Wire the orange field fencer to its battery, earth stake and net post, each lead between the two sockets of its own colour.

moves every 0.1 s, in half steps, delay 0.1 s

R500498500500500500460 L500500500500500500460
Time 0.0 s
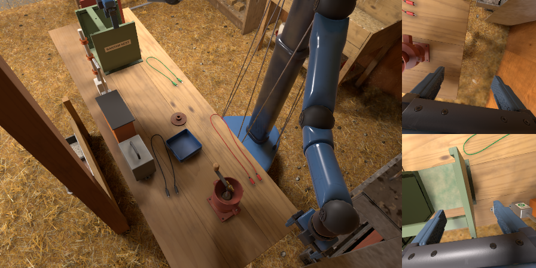C557 R397702550500600500553500415094e476657544 L585702293500600500553500415094e597657371

R500486500497500505460 L490498502498494504460
R498468499492500512460 L475498502494486508460
R497450497486500520460 L461498504490480513500
R495434491483498527460 L452498504488474516500
R504436478482494529473 L448498503485472517460
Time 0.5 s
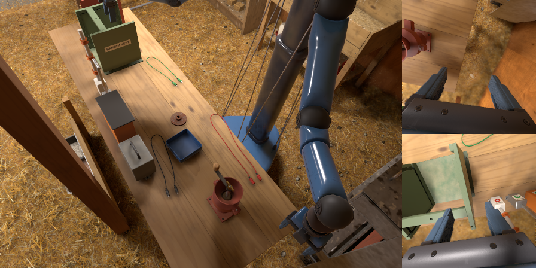C557 R396691549485598491554501416048e479662546 L577702294492599493565500424068e596662374

R517450459484488530500 L446498502484472517468
R531474437487482527500 L446498502484470515500
R545498417491476524500 L448498503483470514500
R557516410494470522500 L449498501481472513500
R565526416497468516500 L449498501481472513500
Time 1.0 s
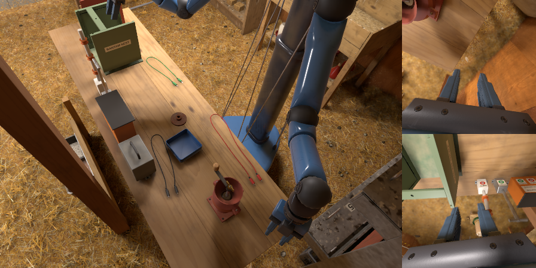C557 R406686531464590476568508427036e493678541 L562701294483595472584499446036e592672383

R573532423498468510500 L451496502482472511500
R576536430499466506500 L453494502480472510500
R581540434500466504500 L460496501483476508500
R585542440501466503500 L473498501489484506500
R587542441500464500500 L485498500492492503500
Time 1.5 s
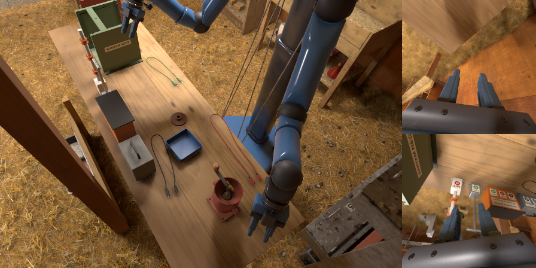C557 R426695513466588466585513449036e509688536 L551700295483588455594500465036e588677390

R589540442500464500500
R592538443500466500500
R591536445500466500500
R591534445498464499500
R592530443498464499500
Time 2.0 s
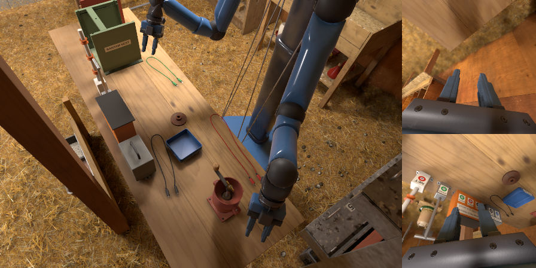C557 R453707496480588456598514484036e532697534 L550700294484586452595500468036e587678392

R594526444496464498500
R597524443495464497500
R598520444495464497500
R599516447495466496500
R601514452494466493500
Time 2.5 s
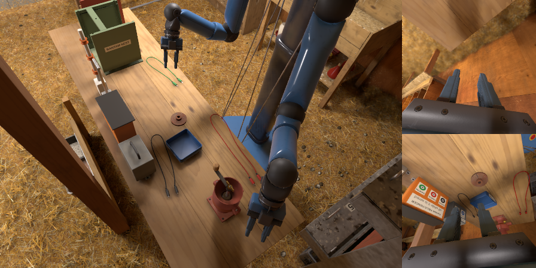C557 R480713480498586449598512517036e547699536 L550700294484586452595500467036e587678392

R603512453496464494500
R603510457498464495500
R606510461499466493500
R607512463502466492500
R607512468503466493500
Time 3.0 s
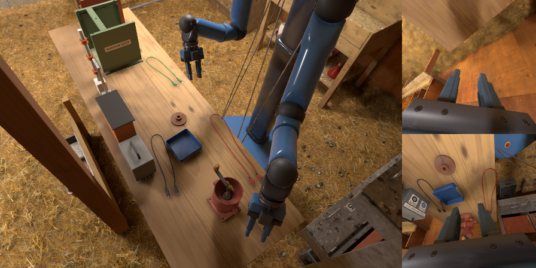C557 R510716468520585452587507548036e556699541 L550700295484586452595500467036e587678392

R607512472505466494500
R607512474507466494500
R590510477506472496500
R567508484505480498500
R539506492503488499500
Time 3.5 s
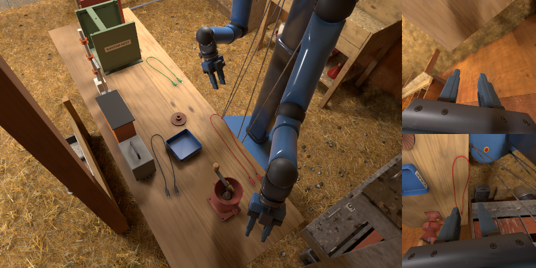C557 R534719462534587463572501570036e556699544 L550700294484586452595500467036e587678392

hold
hold
hold
hold
B500499500
B502494500
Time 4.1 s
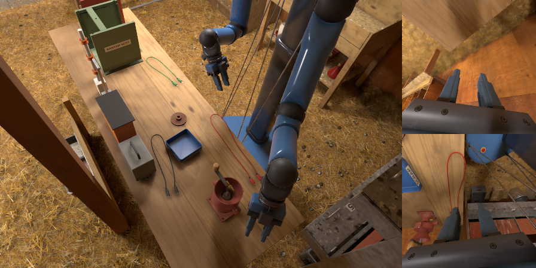C557 R537720461536587465569500572036e556699544 L550700295484586452595500467036e587678392

B505484500
B508473500
R493500506 B511463500
B514454500
B516447500
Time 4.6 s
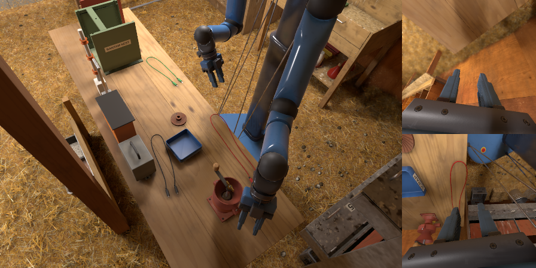C557 R529720468535587466569500572036e548699552 L543701301483587453595501467036e579678399

B517442500
B518440500
B518439500
B518439500
B517441500
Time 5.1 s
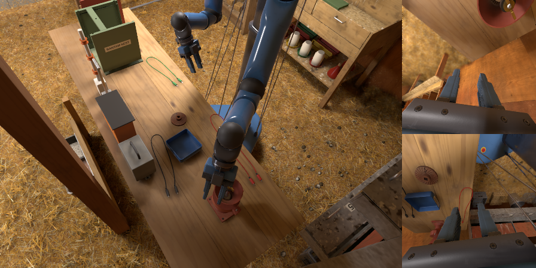C557 R503720491536587465569500572036e522699574 L516700324484586452595500467036e554678422

B516446500
B515451500
B513459500
B510467500
B506477500
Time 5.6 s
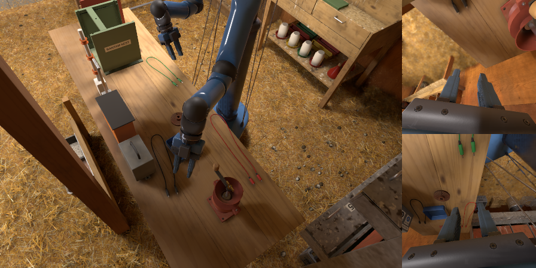C557 R478720513536586465569500572036e497699596 L491700346484586452595500467036e528678444

B503488500
hold
hold
hold
hold
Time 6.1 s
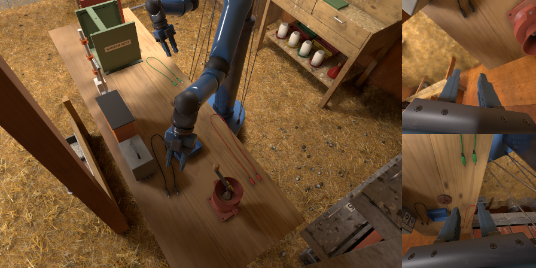C557 R475720516536587465569500572036e495699598 L489700349484586452595500467036e526678446

hold
hold
hold
hold
hold
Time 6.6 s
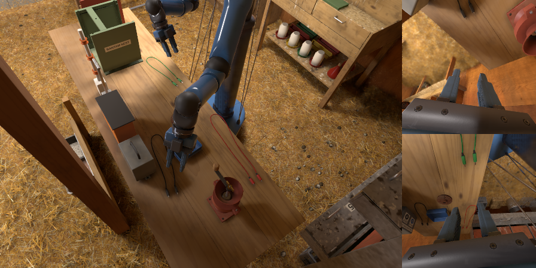C557 R475720516536587465569500572036e494699598 L488700349484586452595500467036e526678446

hold
R500508500e500508500 L500508500e500508500
R499522502e500522500 L499520502e500522500
R499536502e500536500 L499536502e500536500
R500546500e501542503 L500546500e501542503
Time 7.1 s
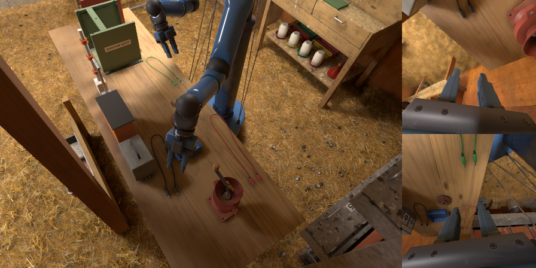C557 R476723515536587465569500572036e495703599 L489703349484586452595500467036e526682446

R500552500e503540503 L500552500e501544503
R500544500e501540503 L500544500e499540502
R500538500e500540500 L500538500e500540500
R500536500e498540499 L500536500e500540500
R500538500e500540500 L500538500e500540500
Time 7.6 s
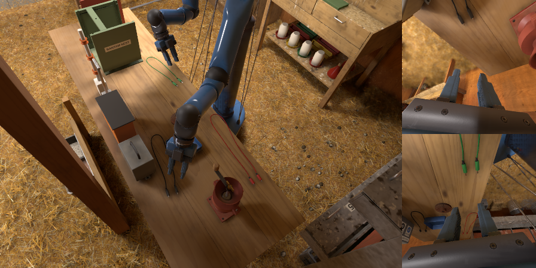C557 R475736515536587465569500572036e495714599 L489716349484586452595500467036e526694447

R500536500e498540499 L500536500e500538500
R500526500e497540497 L500526500e499536497
R500510500e497524497 L500510500e499520497
hold
hold
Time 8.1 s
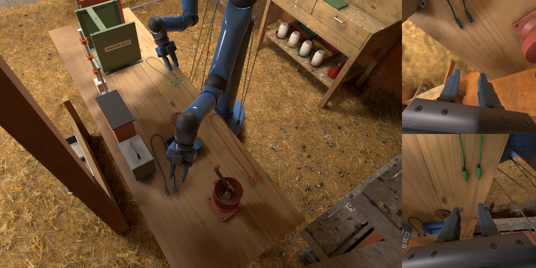C557 R475743515536587465569500572036e494722598 L488723348483586452595500467036e526701446

hold
hold
L500518504500490500500
L498538510500480500500
L496552514500472500500
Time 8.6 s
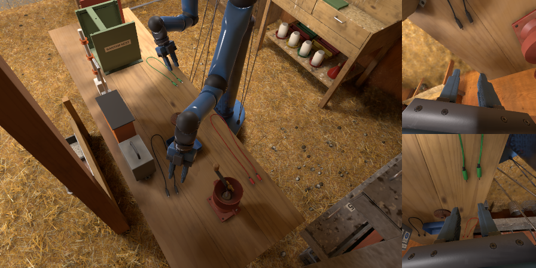C557 R475743515536587465569500572036e494722598 L488726349486586452596500472036e525702448

L495558515500466500500
L496562518500464500500
L496560518500464500500
L496562518500464500500
L496562518500464500500
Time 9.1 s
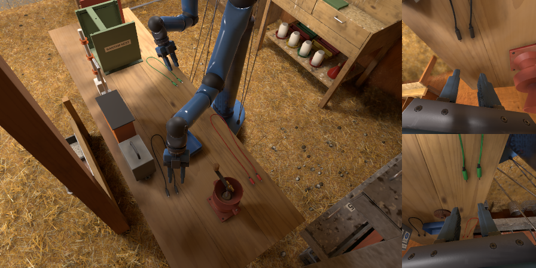C557 R475743515536587465569500572036e494722598 L487741353501587450600500501036e523704453

L496562518500466500500
L496556518500468500500
L496542514500474500500
L498528510500482500500
L500514504
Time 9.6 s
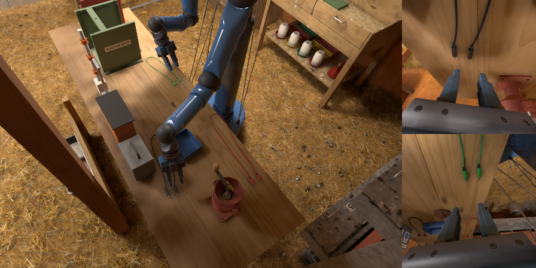C557 R475743515536587465569500572036e494722598 L486756358516586452595500532036e519704454

R502500501 L499504502500498500500
hold
L500498500
hold
hold
L499524497
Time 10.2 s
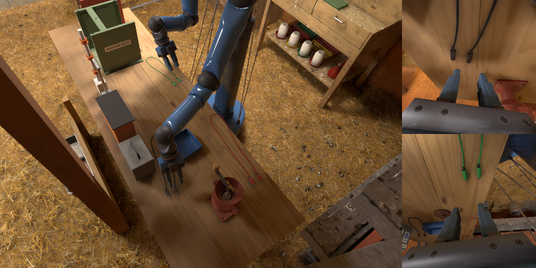C557 R475743515536587465569500572036e494722599 L486758359518587453593500536036e518703454

L497548497
L497554497
L498550499
L500540500
L500526500
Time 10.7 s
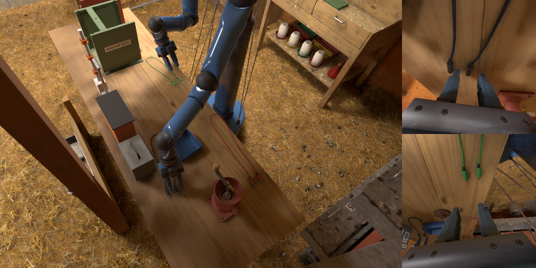C557 R475743515536587465569500572036e494722599 L486771358518587453593500536036e516701451

L500512500
hold
hold
hold
L501506503502500501464
